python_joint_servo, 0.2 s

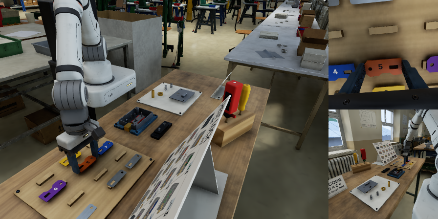R joints 50 40 97 0 42 -50, 422 -434 23, 0 0 -100, -1 -100 0, 64. Torso joints 508. Base. Camera 843 -729 490, -40 75 -52, 87 48 2
arm.servo_j([0.875, 0.696, 1.701, -0.003, 0.742, -0.867])
arm.gripper.move(0.064)
torso.move(0.508)
base.move(0.000, 0.000, 0.000)

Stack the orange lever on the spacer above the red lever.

arm.servo_j([0.856, 0.625, 1.744, -0.003, 0.769, -0.847])
arm.gripper.move(0.056)
